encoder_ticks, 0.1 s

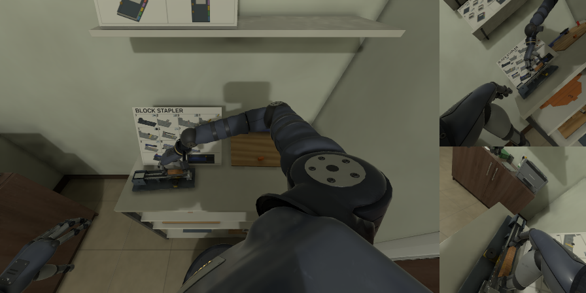R joints 65 48 -90 103 65 -40 7, 514 -121 885, 1 -1 -100, 60 80 0, 65, tips 15 2 125, 24 82 125, 6 82 125, -10 43 56, -22 42 51. L joints 107 81 -145 124 -130 -5 -163, 424 225 957, 27 -32 -91, -58 69 -42, 96, tips 15 12 123, 21 -106 124, 4 -106 125, -13 -107 122, -28 -104 102. Torso joints 759. Base. Head -41 49. Camera 109 -50 1467, 49 -42 -76, -65 -76 0
2790,2589,1027,3215,2784,1598,2123,65,15,2,125,24,82,125,6,82,125,-10,43,56,-22,42,51,3268,2968,394,3459,574,1990,194,96,15,12,123,21,-106,124,4,-106,125,-13,-107,122,-28,-104,102,759,0,0,2048,1587,2610

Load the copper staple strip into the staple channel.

2770,2579,1027,3258,2611,1566,2215,50,15,16,125,23,72,125,6,77,124,-10,42,56,-21,41,51,3269,2968,393,3459,573,1990,195,96,15,12,123,21,-106,124,4,-106,125,-13,-107,122,-28,-104,102,759,0,0,2048,1588,2610
